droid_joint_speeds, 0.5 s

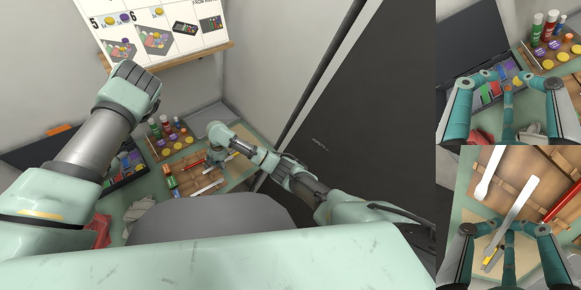R joints 40 10 -57 88 84 -128 76, 455 -35 861, -1 0 -100, 90 45 0, 14, tips 0 -22 147, 11 7 144, -7 7 144. L joints 93 -14 140 140 26 -109 7, 431 369 1014, 74 20 -65, 42 -89 20, 39, tips 0 28 147, 24 -14 146, -24 -14 146. Torso joints 509. Base. Head -5 55. Camera 99 -6 1532, 57 -5 -82, -9 -100 0

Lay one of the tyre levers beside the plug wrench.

[0.09, 0.17, 0.16, -0.26, -0.03, 0.21, -0.55, 1.00, 0.000, 0.000, 0.000, 0.000, 0.000, 0.000, 0.000, 0.000, 0.000, 0.00, 0.00, 0.00, 0.00, 0.00, 0.00, 0.00, 0.72, 0.000, 0.000, 0.000, 0.000, 0.000, 0.000, 0.000, 0.000, 0.000, 0.000, 0.000, 0.000, 0.000, 0.00, 0.00]
